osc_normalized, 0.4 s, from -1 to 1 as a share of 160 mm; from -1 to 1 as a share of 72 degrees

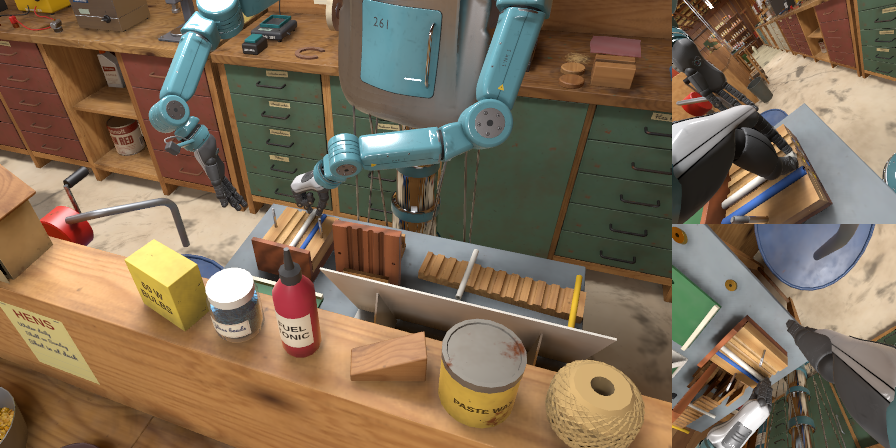R 475 -159 174, -35 89 -29, -6 -33 -94, 30, tips 55 104 74, 27 144 97, 4 153 102. L 392 -57 80, -12 -3 -99, -26 97 0, 1, tips 15 -35 124, 16 -57 126, 7 -45 62. Base. Camera 1099 591 835, -59 -49 -64, -59 80 -6

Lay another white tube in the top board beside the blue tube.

[0.000, 0.000, 0.000, 0.000, 0.000, 0.000, 0.38, 0.000, 0.000, 0.000, 0.000, 0.000, 0.000, 0.000, 0.000, 0.000, 0.000, 0.000, 0.000, 0.000, 0.000, 0.000, 0.86, -0.004, 0.047, 0.008, -0.010, -0.051, 0.008, 0.000, 0.000, 0.000, 0.000, 0.000, 0.000]
